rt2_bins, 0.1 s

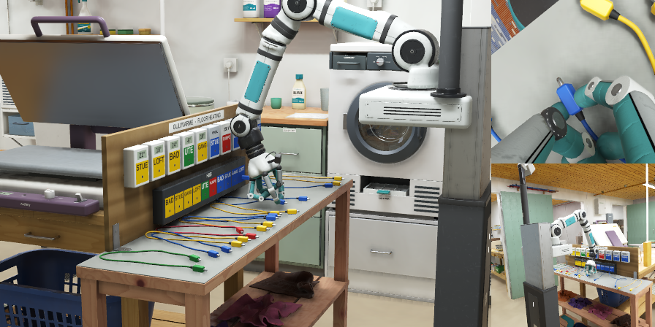R 463 11 24, -44 -3 -90, 90 2 -44, 39, tips 0 28 100, 13 -2 143, 16 22 108, -16 22 108, -12 -1 143. Base. Camera -346 2206 562, 38 -91 -18, -92 -38 0

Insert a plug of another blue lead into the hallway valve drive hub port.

0 135 128 132 126 123 115 193 128 128 128 128 128 128 128 128 128 128 128 128 128 128 128 128 128 128
